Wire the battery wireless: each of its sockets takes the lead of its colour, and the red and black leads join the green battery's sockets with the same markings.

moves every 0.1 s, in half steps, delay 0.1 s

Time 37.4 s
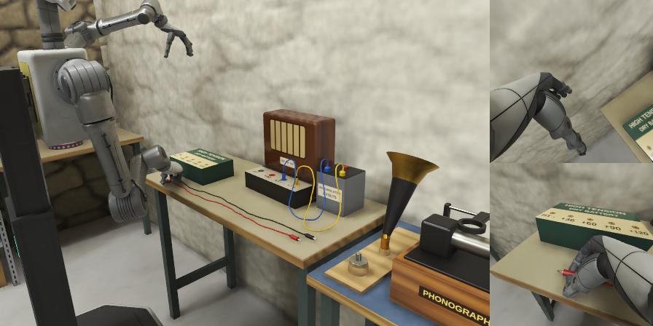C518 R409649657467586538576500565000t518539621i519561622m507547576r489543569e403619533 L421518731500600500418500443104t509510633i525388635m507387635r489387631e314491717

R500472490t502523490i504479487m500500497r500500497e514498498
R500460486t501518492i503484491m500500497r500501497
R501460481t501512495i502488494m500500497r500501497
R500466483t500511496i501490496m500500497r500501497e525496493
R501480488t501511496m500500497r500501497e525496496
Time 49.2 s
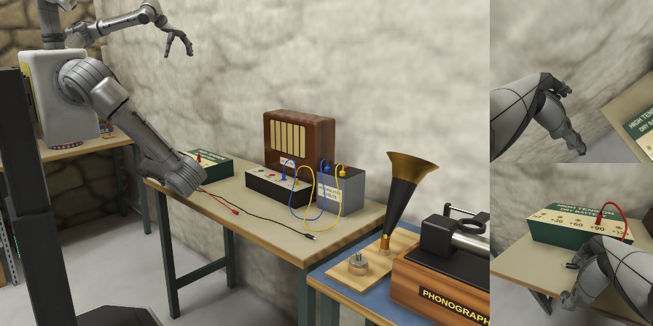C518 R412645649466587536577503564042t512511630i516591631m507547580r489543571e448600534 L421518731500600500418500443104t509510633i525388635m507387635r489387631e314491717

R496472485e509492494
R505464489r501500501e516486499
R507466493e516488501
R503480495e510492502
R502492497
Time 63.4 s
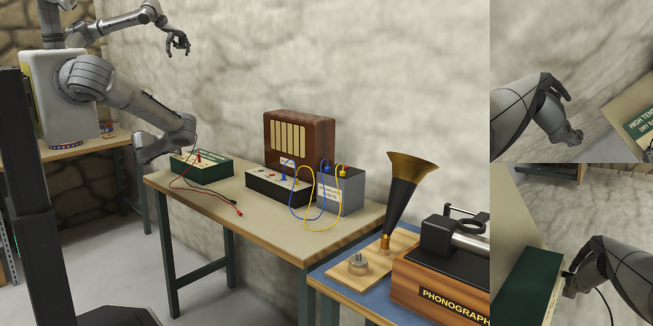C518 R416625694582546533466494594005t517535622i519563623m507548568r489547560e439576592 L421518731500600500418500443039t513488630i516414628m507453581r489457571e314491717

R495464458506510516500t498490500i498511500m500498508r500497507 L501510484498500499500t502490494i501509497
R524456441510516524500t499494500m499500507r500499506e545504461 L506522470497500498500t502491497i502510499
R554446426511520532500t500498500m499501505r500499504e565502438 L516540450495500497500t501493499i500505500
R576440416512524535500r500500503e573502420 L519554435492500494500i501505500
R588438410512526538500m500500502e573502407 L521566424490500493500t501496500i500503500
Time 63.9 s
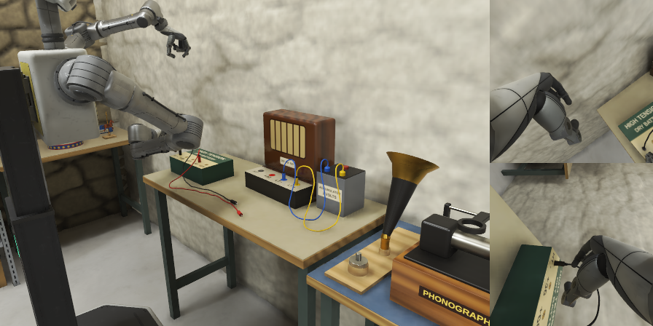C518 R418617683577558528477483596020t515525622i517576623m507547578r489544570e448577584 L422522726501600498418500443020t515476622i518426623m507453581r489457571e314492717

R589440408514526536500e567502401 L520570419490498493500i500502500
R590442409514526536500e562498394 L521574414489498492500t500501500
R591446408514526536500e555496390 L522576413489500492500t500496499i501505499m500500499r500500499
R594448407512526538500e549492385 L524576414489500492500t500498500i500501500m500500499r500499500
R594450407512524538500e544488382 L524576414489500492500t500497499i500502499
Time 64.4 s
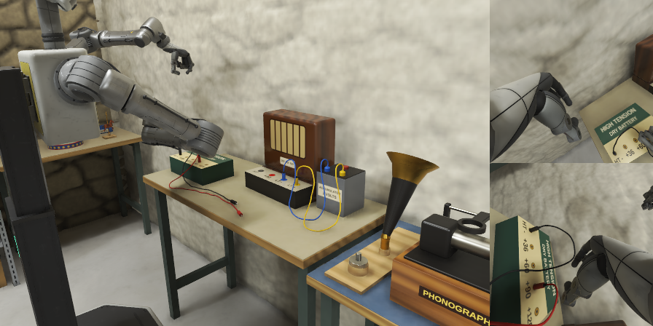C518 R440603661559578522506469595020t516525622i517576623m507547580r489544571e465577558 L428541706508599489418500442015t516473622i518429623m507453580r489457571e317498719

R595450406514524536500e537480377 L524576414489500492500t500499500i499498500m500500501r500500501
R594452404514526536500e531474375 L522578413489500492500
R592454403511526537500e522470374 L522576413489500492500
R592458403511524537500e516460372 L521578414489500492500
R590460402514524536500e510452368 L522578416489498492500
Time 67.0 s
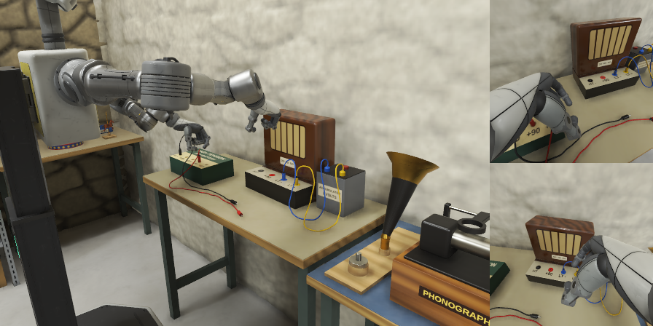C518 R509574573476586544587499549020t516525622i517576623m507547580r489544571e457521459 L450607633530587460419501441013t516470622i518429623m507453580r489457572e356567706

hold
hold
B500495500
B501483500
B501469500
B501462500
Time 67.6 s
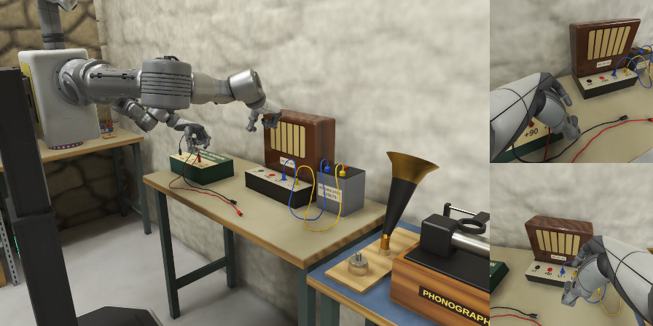C518 R510574571476587544587499549020t516525622i517576623m507547580r489544571e459521457 L451606631530586460419501441013t516470622i518429623m507453580r489457572e357567704

B501464500
B501475500
hold
hold
hold
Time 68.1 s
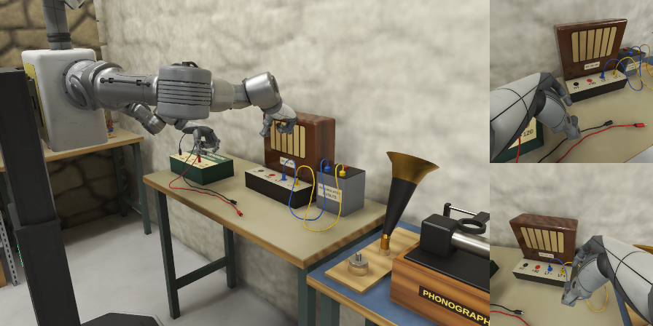C518 R519575558476586545587499549020t516525622i517576623m507547580r489544571e467522445 L460607619530587460419501441013t516470622i518429623m507453580r489457572e365567692

hold
hold
hold
hold
hold
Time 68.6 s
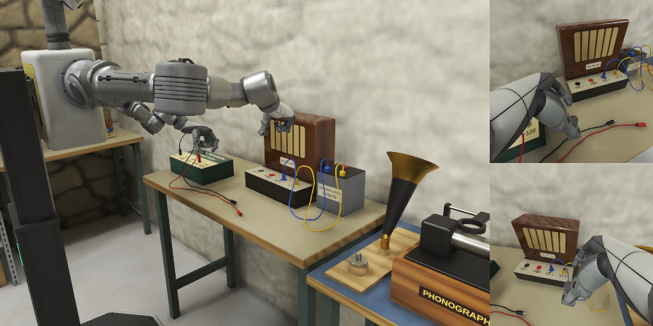C518 R519575559476586544587499549020t516525622i517576623m507547580r489544571e467521446 L460607620530587460419501441013t516470622i518429623m507453580r489457572e365567693

hold
hold
L504512491
L514528480500498500500
L526554467
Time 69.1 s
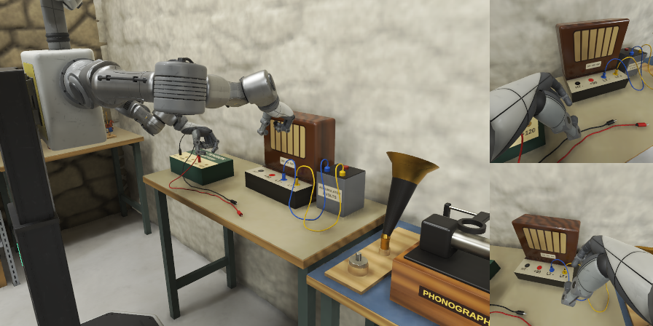C518 R518574560476586544587499549020t516525622i517576623m507547580r489544571e467521446 L460608619530587460419501441013t516470622i518429623m507453580r489457572e366568692

L535574456500496500500e535554446
L541592445500496500500e541562434
L544598441500496500500e540564425
L542594444501496498500e536560425
L537580450501496498500e529548430
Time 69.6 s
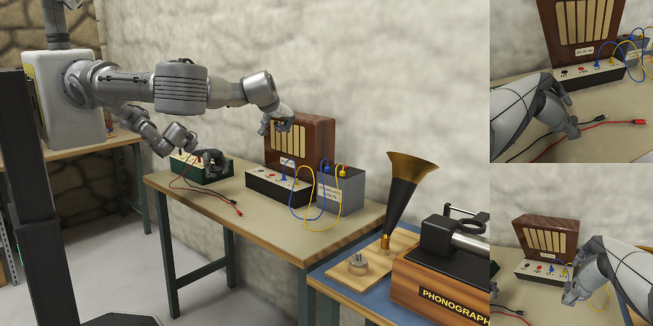C518 R518574560476586544587499549020t516525622i517576623m507547580r489544571e467521446 L472632605531587461421500438013t516470622i518429623m507453580r489457572e376584674

L524558466e520534448
L514536480498498499500e511520466
L505516493
hold
hold
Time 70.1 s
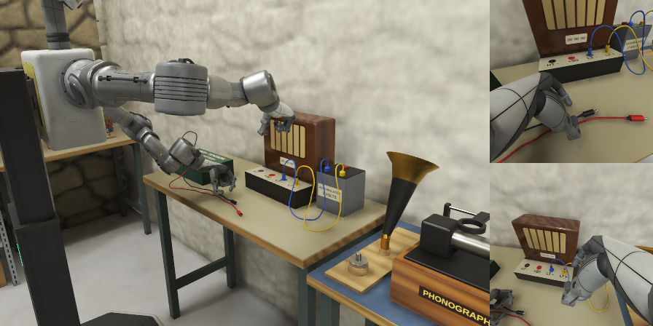C518 R518574560476586544587499549020t516525622i517576623m507547580r489544571e467522446 L476641600531587461422500437013t516470622i518429623m507453580r489457572e378589667

L497498500
L498500499
L506506492
L511514484
L517524475501498498500
L521530471e523514460
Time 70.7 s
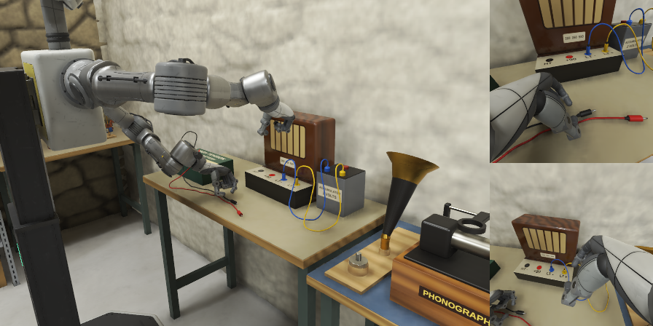C518 R518574560476586544587499549020t516525622i517576623m507547580r489544571e467522446 L478643598532587461422500437013t516470622i518429623m507453580r489457572e379590665

L517528475
L510522485
L503514492
L500508497
hold
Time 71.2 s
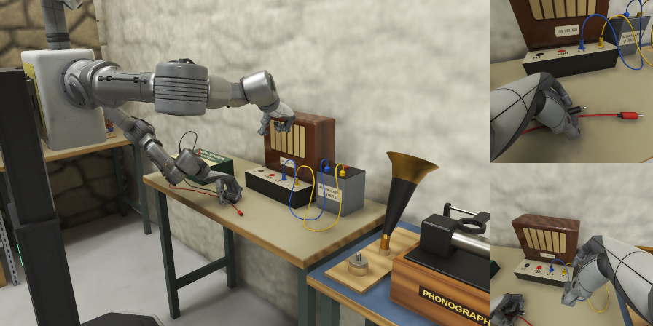C518 R518574560476586544587499549020t516525622i517576623m507547580r489544571e467522446 L482649593532587462423501436012t516469621i518429623m507453580r489457572e382593658

Lt500501501i500500501
hold
Li500499501
Lt500500501i500501501
Lt500496501i500504501
hold
Lt501496500i501505500
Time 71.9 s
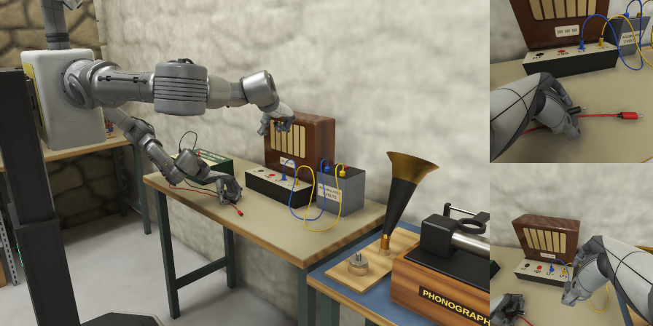C518 R518574560476586544587499549020t516525622i517576623m507547580r489544571e467522446 L482649594533586462423501436011t517469622i518430624m507453580r489457572e383593658

Lt501496500i501505500
Lt500496500i500505500
Li500505500
Lt501496501i499500500
hold
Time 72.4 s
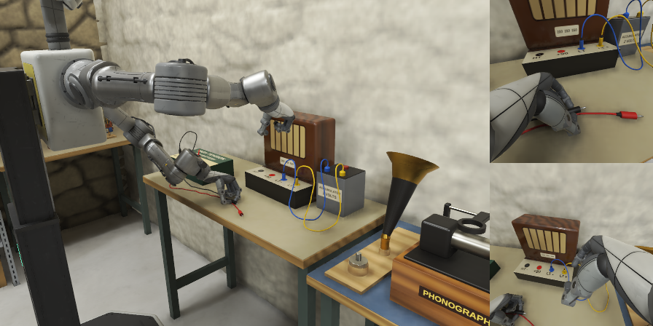C518 R518574560476586544587499549020t516525622i517576623m507547580r489544571e467522446 L482649593533586462423501436003t517464622i519437624m507453580r489457572e383593658

Lt500499500i500499500
Lt501491496i502511495m500500498r500500498
Lt502481492i504521489m500500496r500500497
Lt503473487i506527483r500500497
L497498500t503473487m500500497r500500497
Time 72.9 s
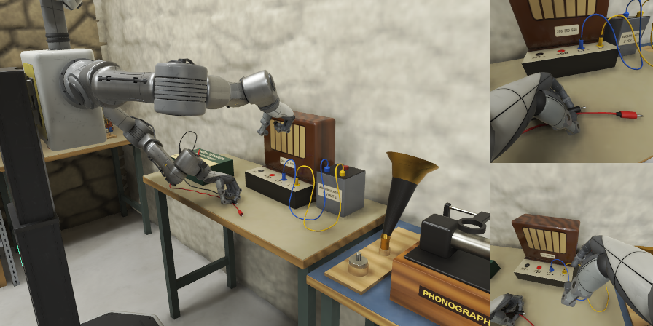C518 R518574560476586544587499549020t516525622i517576623m507547580r489544571e467522446 L482649593532586462423501436000t518462622i519439622m507453578r489457570e383593657

L496490502t503473487i505523485m500500497r500500497
L490474503t503473487m500500497r500500497
L485458504t502477490i504519489m500500497r500500497
L482458502t502483494i503514493m500500497r500499497e503484519
L483466503t501487496i502510496m500500497r500499497
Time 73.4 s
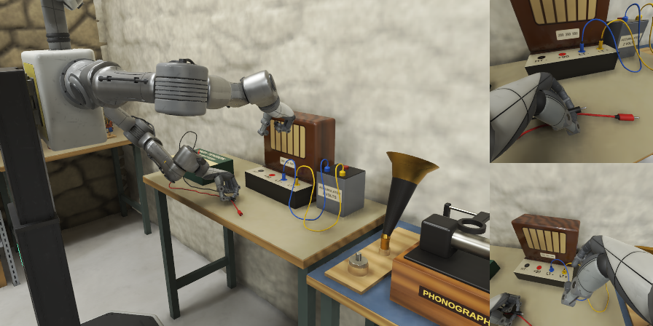C518 R519574560476586544587499549020t516525622i517576623m507547580r489544571e467522446 L480645594532587462423501436000t518462622i519441622m507453573r489457565e382592659

L489480502t501487495m500500497r500499497
Lt501486495i502511495m500500497r500499497
Lt502486494m500499498
Lt502486494m500499498r500498499
L499496502502500501500t501486494m500499499
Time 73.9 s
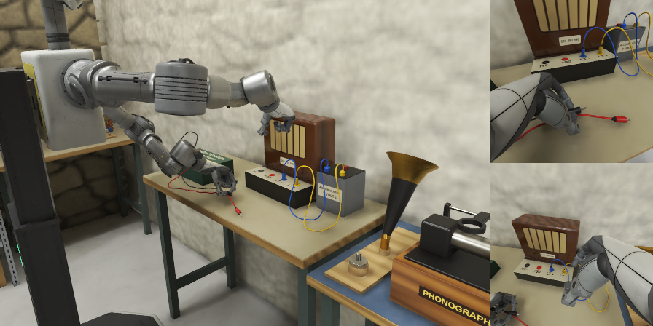C518 R518574560476586544587499549020t516525622i517576623m507547580r489544571e467522446 L478640594532587462423501436000t517463623i519440623m507452569r489455561e382590662

L500490503509504501500t501486495
L505482506516508501500t501486495
L514474515528514505500t501486495
L524468524541520507500t501486495
L535466534552524510500t502485495i503513493e574422506
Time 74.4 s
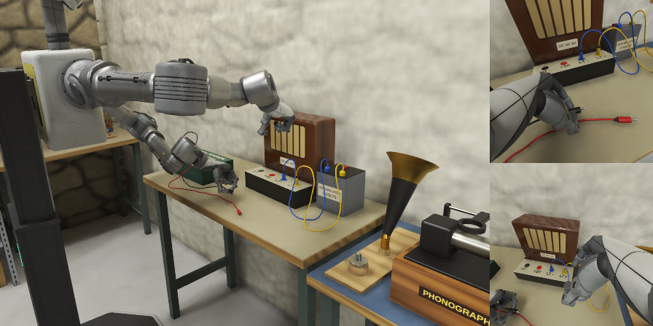C518 R518574560476586544587499549020t516525622i517576623m507547580r489544571e467522446 L480638596529591470420506441000t518462622i519440623m507452568r489453560e386586663

L540466540556526510500t501487495i502512494e575416501
L542466544558526511500t501485494i502514492e569418495
L539468545558526509500t501487495i501513493e561424489
L539470545558526509500t502484494i503515492e556428486
L539470545558526509500t501487495i502512494e551432482
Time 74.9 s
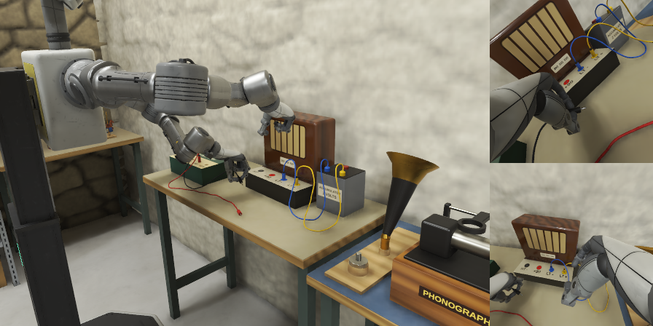C518 R519574560476586544587499549020t516525622i517576623m507547580r489544571e467521446 L490630608519598511408521467000t518462622i519440623m507452568r489453560e403567663

L539472545556526510500t502486495i503514493
L539470545556526510500t501487495i502513493
L538472546556526510500t501487495
L537474545558526509500t502484494i503515492e534450472
L537478545558526509500t501487495i502512493e531456470
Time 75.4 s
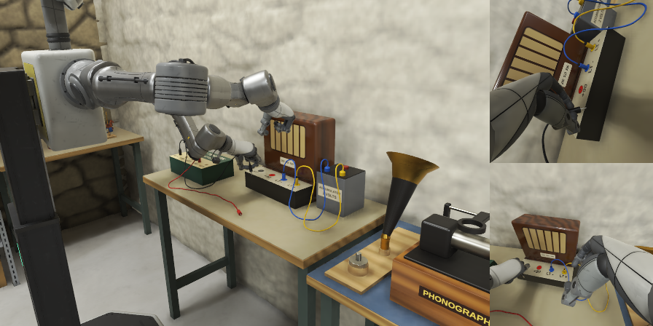C518 R518574560476586544587499549020t516525622i517576623m507547580r489544571e467521446 L501623621519582554402521502000t518462622i519439623m507452568r489453560e414551658

L535484541555524509500t502486494i503514492e527464468
L528496534549522507500t502483493i503516491e519484469
L520510527540520506500t501484493
L511516515528514505500t501487495i501513493
L504516508515508503500t501487495i501512493
